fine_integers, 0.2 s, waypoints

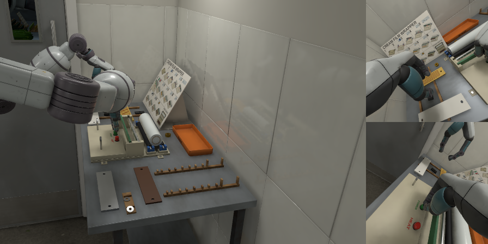R 644 225 868, 0 0 -100, -1 100 0, 0, tips 20 50 153, 26 63 155, 9 55 85. L 623 473 970, 0 0 -100, -100 -1 0, 41, tips 21 -28 153, 33 -89 154, 9 -89 154. Base. Camera 523 -1140 1476, 28 88 -39, 96 -28 5
64440,22490,86842,-176,31371,42,0,1991,4994,15277,2554,6349,15484,894,5463,8500,62323,47343,96999,22355,-22069,-43,4070,2089,-2760,15297,3316,-8868,15408,857,-8872,15420,0,0,0

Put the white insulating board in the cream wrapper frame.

64421,22489,86759,-160,31322,96,51,2244,5341,15029,2613,6154,15234,894,5346,8715,61179,48160,95469,22417,-22010,19,5242,2087,-1998,15297,3317,-9533,15408,857,-9537,15420,-2,-43,-7
